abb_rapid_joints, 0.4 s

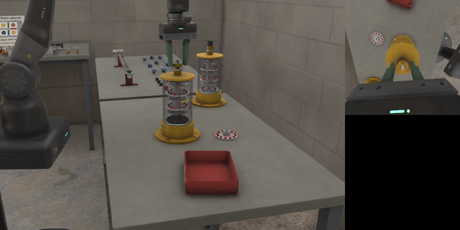R joints -8 29 75 0 76 -102, 569 8 255, 0 0 -100, -94 -34 0, 40. Torso joints 453. Base. Camera 527 -1110 475, 2 94 -34, 100 -2 0
MoveAbsJ [-8.3,29.1,74.7,-0.3,76.2,-101.7], vmax, fine, tool0;
g_MoveTo 40.3;
Set_torso [452.8];
Set_base [0.0,0.0,0.0];

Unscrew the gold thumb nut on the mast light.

MoveAbsJ [-8.2,29.1,74.6,-0.1,76.4,-52.7], vmax, fine, tool0;
Set_base [-0.1,-0.1,0.0];
